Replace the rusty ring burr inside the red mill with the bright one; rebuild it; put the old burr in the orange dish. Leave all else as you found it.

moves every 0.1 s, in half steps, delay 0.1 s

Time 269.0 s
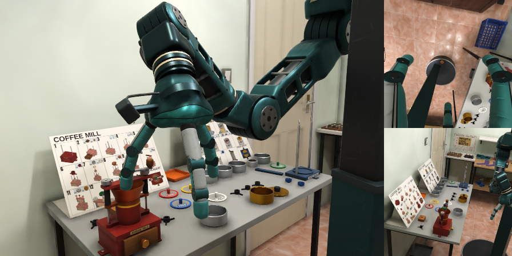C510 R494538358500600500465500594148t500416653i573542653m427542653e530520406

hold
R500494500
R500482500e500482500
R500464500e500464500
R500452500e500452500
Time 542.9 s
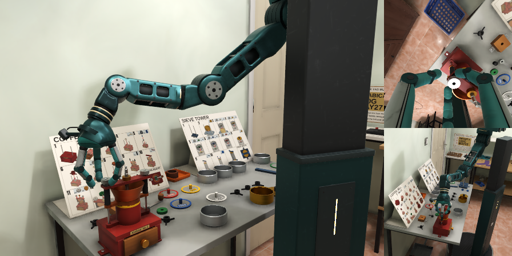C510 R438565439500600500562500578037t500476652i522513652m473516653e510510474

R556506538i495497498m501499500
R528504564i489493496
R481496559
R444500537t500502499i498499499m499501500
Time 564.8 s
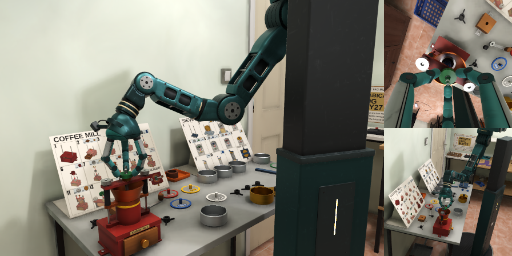C510 R452563452500600500575500566037t500473652i523513652m477513653e525525482

R502452520500498500500
R504470551500494500500
R505496581500490500500
R506530596501490499500
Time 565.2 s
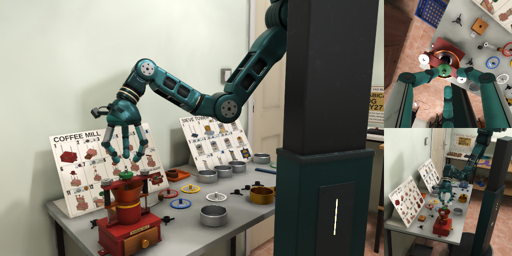C510 R452554456500600500573501568041t500471652i525514652m475514653e523524483

R507554595501490499500
R506572585500490500500
R505582578500492500500m499500500
R505588572500492500500
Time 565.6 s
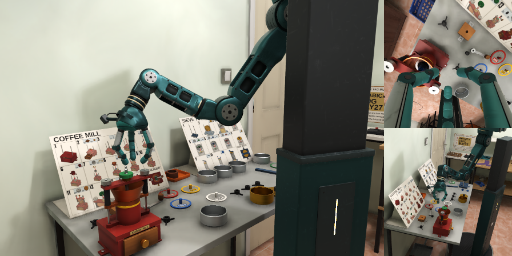C510 R453563476500600500568500573042t500471652i525515652m475515653e528528493

R505588572500492500500
R505588572500494500500
R504586574500494500500
R505582569500494500500
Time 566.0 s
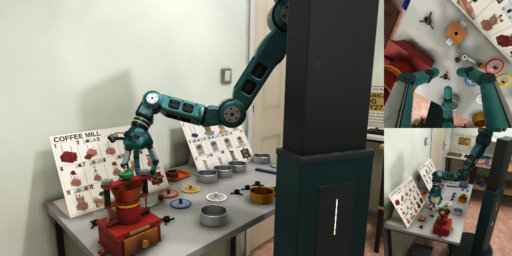C510 R454581491500600500564500577042t500471652i525515652m474515653e531530499

R504574565501494501500
R503558550501496501500
R502538531
R501518516500498500500
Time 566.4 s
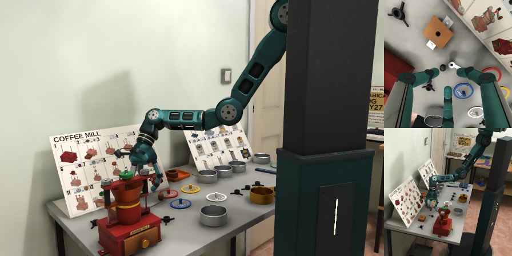C510 R455597504500600500561500579042t500471652i525515652m474515653e530529505

hold
hold
hold
hold
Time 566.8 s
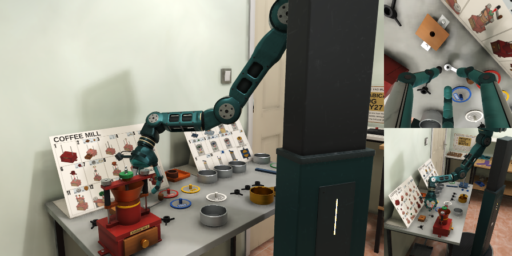C510 R455599506500600500561500580042t500471652i525515652m474515653e529529506

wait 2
R500514500t500504500i496498500m505497500
R501530501500498500500
R501544501t500504500
R500548500501498501500t500501500i499500500m502499499
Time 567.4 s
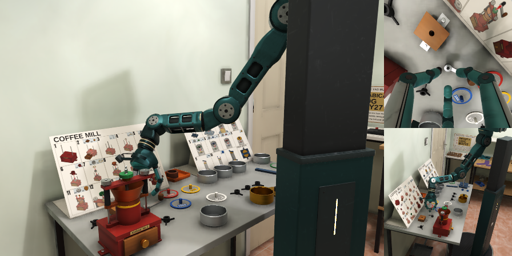C510 R456602506500600500560500580036t500473652i523513652m477513653e529528506

R500544500t500504499i495497499m506497498
R500536500t500502500i499499500m501499500
R500526500i498499499m502499499
R500520500t500504499i495497498m506497498
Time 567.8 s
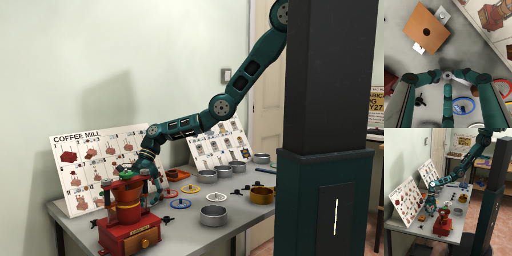C510 R456611506500600500559500580028t500477652i520511652m482511652e525526507

R500510500t500501500i499499500m501499500
Rt500503499i496497499m504498499
Rt500498501i503502502m496502502
hold
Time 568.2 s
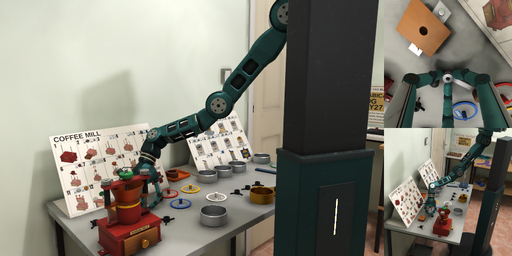C510 R456614506500600500560500580022t500479651i517510651m484509651e523524507

hold
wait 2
Rt500505500i495497500m504497500
hold
R500500500t500505500m505497500
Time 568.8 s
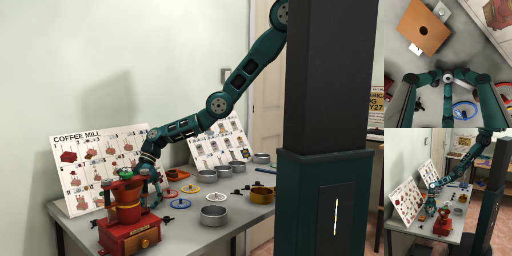C510 R456614506500600500560500580028t500478652i519511653m481511653e523524507

Rt500505500i495497500m505497500
Rt500503499i495497498m504498498
Rt500508496i488493494m511494494
Rt500514492i482489488m518490488
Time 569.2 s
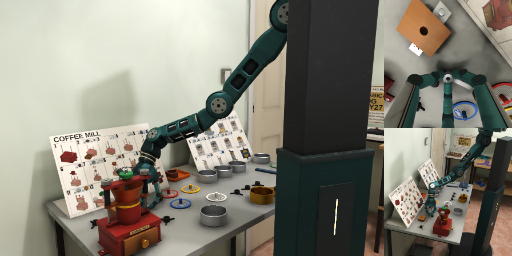C510 R456614506500600500560500580019t500482653i515509653m485509653e523524507

Rt500516492i480488487m519489488
R500492500t500515492m519489488
R500476500i480488487
R500462500t500515492m520489487
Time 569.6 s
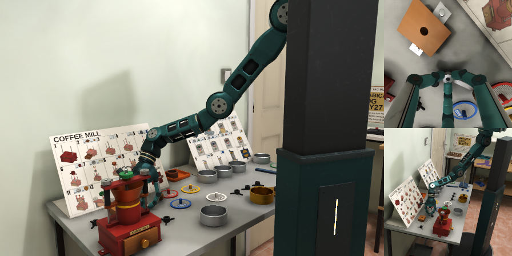C510 R456613506500600500559500580016t500484652i514508652m486508652e523525507

R500452500t500516492i479488486m520488487
R500442492
R501432477500502500500t500518490i476486483m523487484
R498426458499504499500t500519489i475485482m524486483
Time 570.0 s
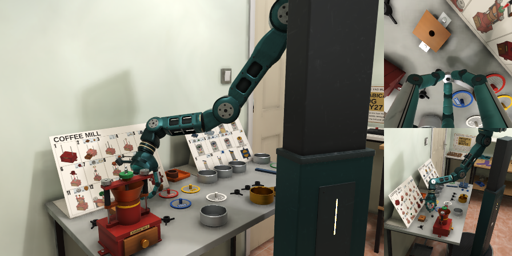C510 R456602505500600500560500580016t500484652i514508652m486508652e528528506

R496422440499506499500
R495418433500506500500
R495418431500508500500
R495418431501508499500
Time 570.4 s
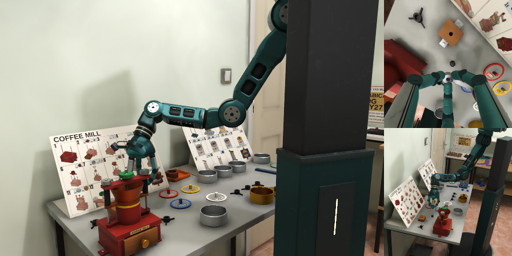C510 R455586493499600500563500578015t500484651i514508652m486508652e532531501

R495418431501508499500
R495418431500506500500
R495418431499508499500
R495420428499508499500
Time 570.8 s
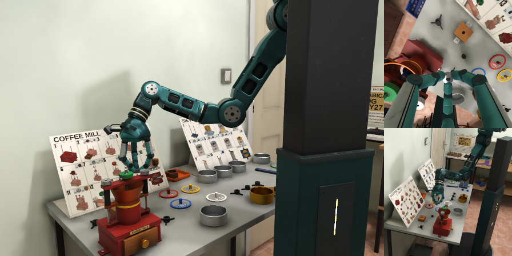C510 R454569478500600500567500574015t500484651i514508652m486508652e530530495

R495426422500508500500
R495442419500510500500
R495458416500510500500
R496478426499510499500
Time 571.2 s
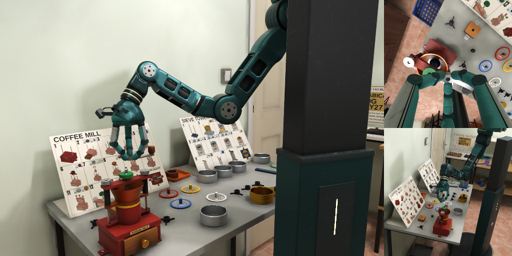C510 R453555462500600500572500569015t500484651i514508652m486508652e525526487

R496490446
R497498467500504500500
hold
hold
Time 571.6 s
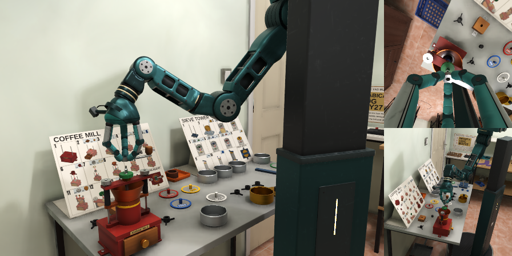C510 R452553452500600500575500566015t500484651i514508652m486508652e522523481

hold
hold
hold
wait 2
R501510499501498499500
